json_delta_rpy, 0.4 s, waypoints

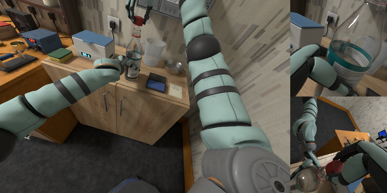R 636 -285 273, 0 1 -100, 26 97 1, 28, tips 13 18 105, 20 58 106, 5 59 105. L 641 -289 87, 5 -91 -42, -100 -5 0, 81, tips 12 11 103, 18 -87 105, 3 -84 105. Camera 262 -53 362, 46 -48 -74, -52 -83 21

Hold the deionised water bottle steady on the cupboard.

{"right": {"position": {"x": -0.1, "y": -0.4, "z": 0.0}, "grip": 0.17, "thumb": {"thumb_x": -0.3, "thumb_y": 8.9, "thumb_z": -2.2}, "index": {"index_x": 0.0, "index_y": -4.0, "index_z": -1.5}, "middle": {"middle_x": -0.1, "middle_y": -4.8, "middle_z": -1.6}}, "left": {"position": {"x": -0.1, "y": -0.4, "z": 0.0}, "thumb": {"thumb_x": 0.1, "thumb_y": 1.9, "thumb_z": -0.8}, "index": {"index_x": 0.1, "index_y": -1.9, "index_z": -1.0}, "middle": {"middle_x": 0.0, "middle_y": 8.7, "middle_z": 0.0}}}
